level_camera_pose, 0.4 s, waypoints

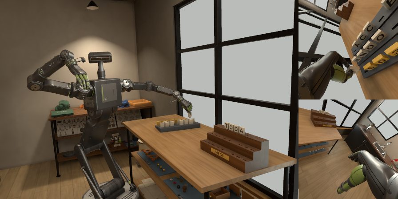R -411 100 1312, 0 100 0, 79 0 -61, 96, tips 15 -12 123, 21 106 124, 4 106 125, -13 107 122, -28 104 102. L 362 459 2035, 45 89 11, -34 6 94, 0, tips 15 -36 124, 16 -58 125, 6 -44 67, -10 -41 59, -21 -40 53. Base. Camera 566, -1 15 99, 100 6 0
R397525578500600500579500439096t500500500i500500500m500500500r500500500l500500500 L591615759545589511466506594000t500500500i500500500m500500500r500500500l500500500 B500500500

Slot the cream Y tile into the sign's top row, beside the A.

L589600754540589523441506580000t502487496i502512496m500500496r500500498l500499498
